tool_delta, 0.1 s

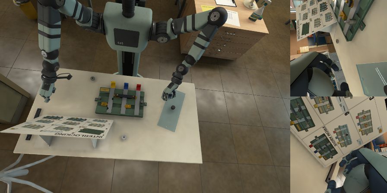R -431 793 327, -24 97 3, -21 -3 -98, 22, tips 14 15 90, 13 64 91, 5 36 62, -8 34 56. L 258 796 343, 27 77 -58, 90 0 43, 18, tips 14 -18 91, 14 -61 92, 5 -36 62, -8 -34 55. Base. Camera 923, 12 91 41, 99 -13 0

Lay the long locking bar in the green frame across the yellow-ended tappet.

R483513509507513538497t500500499i500497500m500500499r500500499 L500500500500500500501t500500500m500500500r500500500 B500500500
